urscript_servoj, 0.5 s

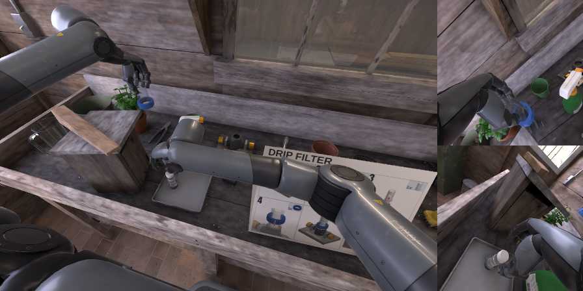R joints 70 4 -76 84 58 -53 14, 427 297 117, 1 0 -100, 15 99 0, 52, tips 17 13 124, 27 81 125, 6 81 125, -16 81 121. L joints 28 92 -15 105 84 -65 21, 591 433 325, 1 0 -100, -100 7 -1, 31, tips 17 -22 124, 26 -69 125, 6 -70 125, -14 -63 121. Torso joints 735. Base. Head 16 47. Camera 127 22 629, 66 19 -73, 28 -96 0
servoj([1.2193, 0.0646, -1.3184, 1.4717, 1.0204, -0.9165, 0.2413]) # right
rq_move(118) # right
set_thumb([0.017, 0.013, 0.124]) # right
set_index([0.027, 0.081, 0.125]) # right
set_middle([0.006, 0.081, 0.125]) # right
set_ring([-0.016, 0.081, 0.121]) # right
servoj([0.4866, 1.6009, -0.2687, 1.8330, 1.4592, -1.1264, 0.3606]) # left
rq_move(172) # left
set_thumb([0.017, -0.022, 0.124]) # left
set_index([0.026, -0.069, 0.125]) # left
set_middle([0.006, -0.070, 0.125]) # left
set_ring([-0.014, -0.063, 0.121]) # left
set_torso([0.735])
set_base([0.000, 0.000, 0.0000])
set_head([0.2789, 0.8203])

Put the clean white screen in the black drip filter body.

servoj([1.1900, 0.0486, -1.3463, 1.4381, 0.9971, -0.8814, 0.2315]) # right
set_index([0.026, 0.081, 0.125]) # right
rq_move(212) # left
set_thumb([0.018, -0.032, 0.122]) # left
set_index([0.026, -0.065, 0.124]) # left
set_middle([0.005, -0.065, 0.124]) # left
set_base([0.000, 0.000, 0.0001])
